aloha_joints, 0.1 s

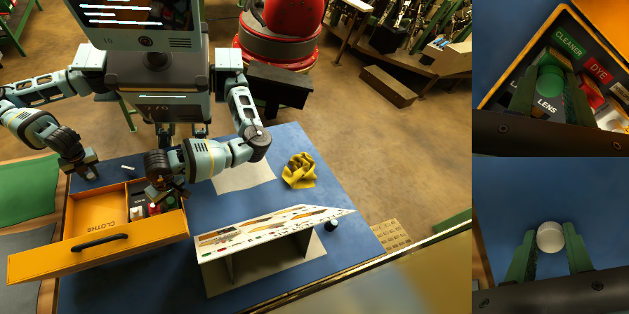R joints 109 72 -87 136 -97 88 -145, 361 -296 16, 1 0 -100, -49 87 -1, 29. L joints 115 17 -80 91 86 -99 -64, 513 38 80, 0 0 -100, 69 -73 0, 29. Torso joints 380. Base. Camera 880 196 812, -60 8 -80, 6 100 6
[2.001, 0.291, -1.390, 1.582, 1.493, -1.731, -1.109, 0.26, 1.902, 1.253, -1.515, 2.376, -1.696, 1.533, -2.532, 0.26, 0.380, 0.000, 0.000, 0.000]

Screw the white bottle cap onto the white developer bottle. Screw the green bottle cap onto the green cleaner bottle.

[1.999, 0.291, -1.391, 1.582, 1.492, -1.729, -1.127, 0.00, 1.901, 1.253, -1.515, 2.376, -1.697, 1.533, -2.532, 0.00, 0.380, 0.000, 0.000, 0.000]
